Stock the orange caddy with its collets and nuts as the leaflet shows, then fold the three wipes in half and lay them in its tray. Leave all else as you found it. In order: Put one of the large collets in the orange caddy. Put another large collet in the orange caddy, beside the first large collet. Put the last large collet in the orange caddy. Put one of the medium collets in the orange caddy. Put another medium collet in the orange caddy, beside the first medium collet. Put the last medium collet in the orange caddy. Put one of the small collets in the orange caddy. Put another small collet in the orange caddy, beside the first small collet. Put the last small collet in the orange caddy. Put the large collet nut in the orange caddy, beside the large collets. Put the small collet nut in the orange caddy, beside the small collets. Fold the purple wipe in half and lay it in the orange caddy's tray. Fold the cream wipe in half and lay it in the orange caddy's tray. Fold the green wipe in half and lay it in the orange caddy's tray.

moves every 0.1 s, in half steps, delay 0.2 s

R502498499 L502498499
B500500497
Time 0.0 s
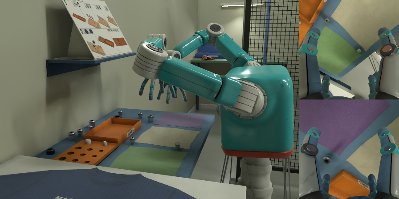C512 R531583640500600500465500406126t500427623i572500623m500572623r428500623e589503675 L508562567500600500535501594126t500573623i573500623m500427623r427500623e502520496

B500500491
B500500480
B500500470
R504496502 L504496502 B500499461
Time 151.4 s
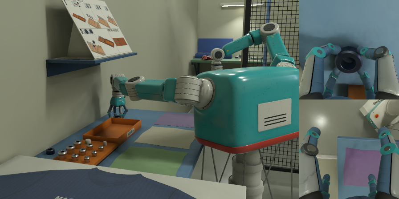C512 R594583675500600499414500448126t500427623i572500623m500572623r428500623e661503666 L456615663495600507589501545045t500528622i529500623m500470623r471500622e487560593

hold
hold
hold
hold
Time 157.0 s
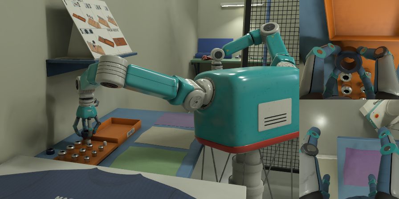C512 R594583675500600499414500448126t500427623i572500623m500572623r428500623e661502666 L434603563495600507589501545044t500528622i529500623m500470623r472500622e471529498

L503502498501492497500i480498492m502521492r519498492
L503504498501492497500i480498492m502521492r519498492
L503506498i480498492m502521492r519498492
L503506498500498500500i480498492m502521492r519498492
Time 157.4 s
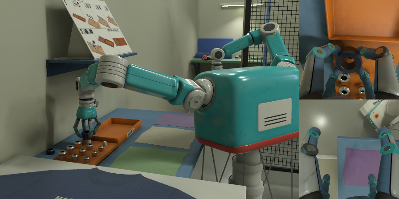C512 R594583675500600499414500448126t500427623i572500623m500572623r428500623e661502666 L435604562497600507587499549044t500528622i529500623m500470623r472500622e471529498

L502506499i480498492m502521492r519498492
L501506497i480498492m502521492r519498492
L501506497i480498492m502521492r519498492
L502504499i480498492m502521492r519498492
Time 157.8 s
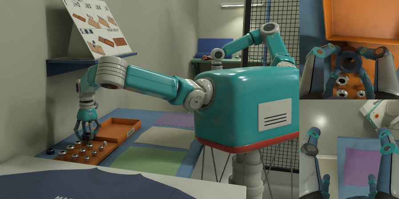C512 R594583675500600499414500448126t500427623i572500623m500572623r428500623e661502666 L435606562497600507586499551044t500528622i529500623m500470623r472500622e471530498

L502506499i480498492m502521492r519498492
L502506499i480498492m502521492r519498492
L502506499i480498492m502521492r519498492
L500504500i480498492m502521492r519498492
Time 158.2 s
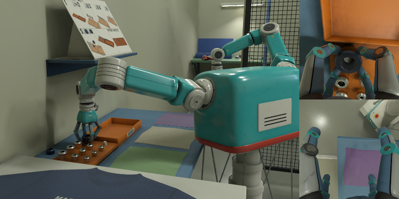C512 R594583675500600499414500448126t500427623i572500623m500572623r428500623e661502666 L435608562497600507586499551044t500528622i529500623m500470623r472500622e470531498

L499502498i480498492m502521492r519498492
Li480498492m502521492r519498492
Li480498492m502521492r519498492
Li480498492m502521492r519498492
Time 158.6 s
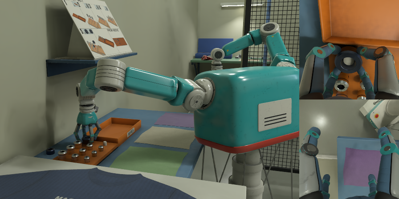C512 R594583675500600499414500448126t500427623i572500623m500572623r428500623e661502666 L435610562497600507586499551044t500528622i529500623m500470623r472500622e470532498

Li480498492m502521492r519498492
Li480498492m502521492r519498492
L502496499t500494498i489499497m501511497r510499497
Lt500501500i499500500m500501500r501500500
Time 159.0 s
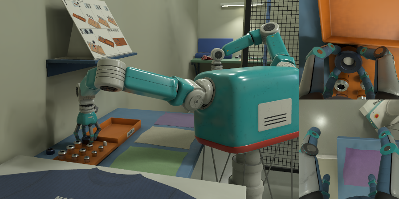C512 R594583675500600499414500448126t500427623i572500623m500572623r428500623e661502666 L435610562497600507586499551044t500528622i529500623m500470623r472500622e470532498

Lt500501500i501500500m500499500r499500500
Lt500502500i502500500m500498500r498500500
Lt500502500i502500500m500498500r498500500
hold
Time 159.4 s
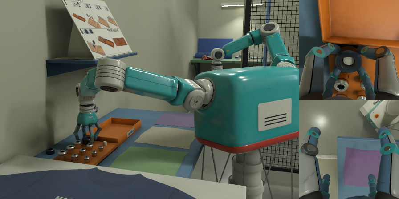C512 R594583675500600499414500448126t500427623i572500623m500572623r428500623e661502666 L435610562497600507586499551048t500530623i531500623m500468623r470500623e470532498

hold
Lt500501500i501500500r499500500
Lt500502500r498500500
Li501500500m500499500
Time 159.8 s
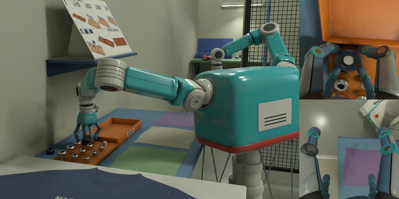C512 R594583675500600499414500448126t500427623i572500623m500572623r428500623e661502666 L435609562497600507586499551051t500532623i533500623m500467623r468500623e470532498

hold
hold
hold
hold
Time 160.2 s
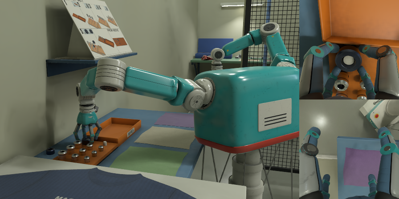C512 R594583675500600499414500448126t500427623i572500623m500572623r428500623e661502666 L435609562497600507586499551054t500534623i534500623m500466623r467500623e470532498

hold
L500500500
hold
Lt500501501
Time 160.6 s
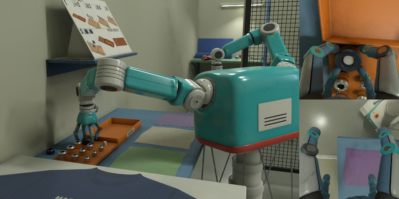C512 R594583675500600499414500448126t500427623i572500623m500572623r428500623e661502666 L435610562497600507586499551054t500533623i534500623m500466623r466500623e470532498

hold
hold
L502494499
L502490499
L502482499
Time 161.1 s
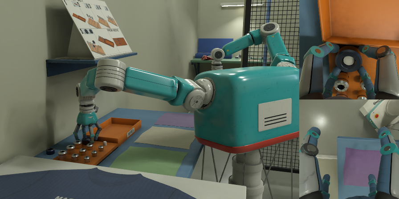C512 R594583675500600499414500448126t500427623i572500623m500572623r428500623e661502666 L435609562497600507586499551054t500534623i534500623m500466623r466500623e470532498

L500474500
L495466496
L485464491
L466476484
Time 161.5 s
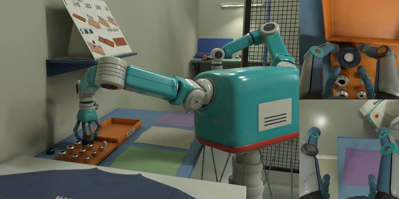C512 R594583675500600499414500448126t500427623i572500623m500572623r428500623e661502666 L435606562497600507586499551055t500534624i534500623m500466623r466500623e470530498

L450492477499500503500t500497500i497500500m500503500r503500501
L440500472498502504500t500495499i494500499m500506499r505500500
L437500469498504504500t500497500i498500500m500503500r502500500
L436500470498504504500t500494498i493500498m500507498r507500498
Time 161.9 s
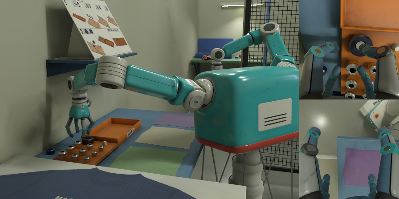C512 R594583675500600499414500448126t500427623i572500623m500572623r428500623e661502666 L426602558495600507586500550052t500533624i532500623m500467623r467500623e471530498

L435500468496504505500t500501500i501500500m500499500r499500500
L438502470496504505500t500501500r499500500
L445504473498504504500i503500501m500497501r497500501
L454510477498502504500
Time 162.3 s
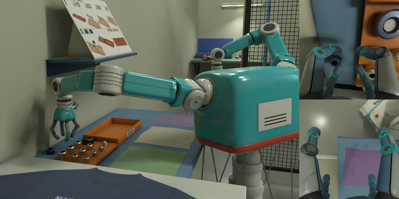C512 R594583675500600499414500448126t500427623i572500623m500572623r428500623e661502666 L412602551493600505588504548044t500529623i528500622m500472622r471500622e468536500

L464514480498502504500
L473516484498502504500
L481514486
L489508490
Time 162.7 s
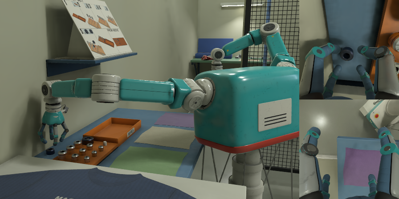C512 R594583675500600499414500448126t500427623i572500623m500572623r428500623e661502666 L402606547491600503589507545047t500530623i531500623m500469623r469500623e465545503

L494504494
L496500498
hold
hold
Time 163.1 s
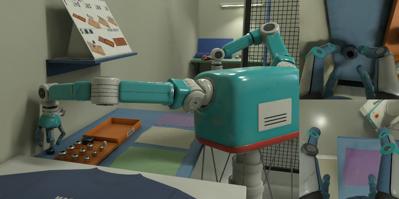C512 R594583675500600499414500448126t500427623i572500623m500572623r428500623e661502666 L400608545490599503589507545047t500530623i531500623m500469623r469500623e464546503

hold
L502500499
L501504497
L502508496
L502512496
L501516497
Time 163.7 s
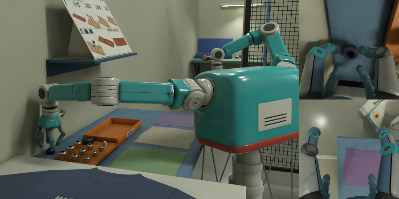C512 R594583675500600499414500448126t500427623i572500623m500572623r428500623e661502666 L400608545490599503589507545047t500530623i531500623m500469623r469500623e464547503

L502522499
L502520499
L502516499
L502510499
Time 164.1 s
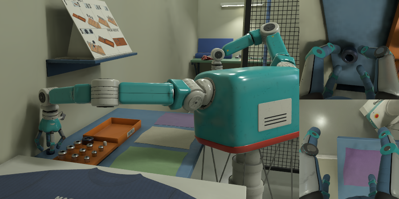C512 R594583675500600499414500448126t500427623i572500623m500572623r428500623e661502666 L400612545490599503589507545047t500530623i531500623m500469623r469500623e464548503

L500504500
L500500500
Lt500492500i492500500m500508500r508500500
Lt500489500i488500500m500512500r512500500
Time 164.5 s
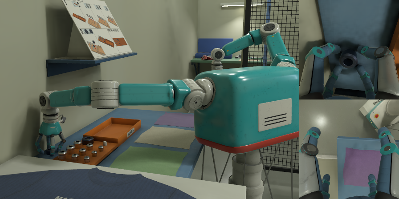C512 R595583675500600499414500448126t500427623i572500623m500572623r428500623e661502666 L400615545490599503589507545047t500530623i531500623m500469623r469500623e464549503

Lt500489500i488500500m500512500r512500500
Lt500495500i495500500m500505500r506500500
Lt500501500i501500500m500500499r506500500
Lt500496498i493500497m500507497r505500498
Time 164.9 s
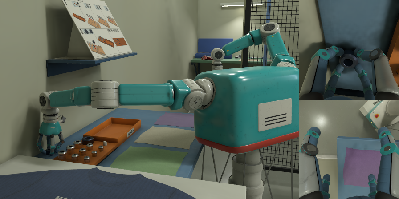C512 R595583675500600499414500448126t500427623i572500623m500572623r428500623e661502666 L400615545490599503589507545030t500521624i522500624m500478624r478500623e464549503

Lt500491496i486500494m500513494r510500495
Lt500487494i481500491m500518492r516500492
Lm500518492
Li482500492
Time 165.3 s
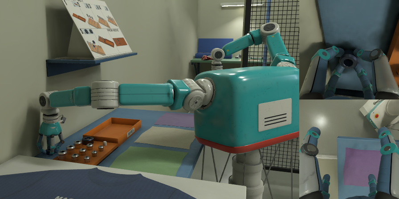C512 R594583675500600499414500448126t500427623i572500623m500572623r428500623e661502666 L400615545490599503589507545028t500520623i521500623m500479623r480500623e464549503

Lt500492497i487500495m500513495r510500496
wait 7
L502494499
L502488499
L502480499
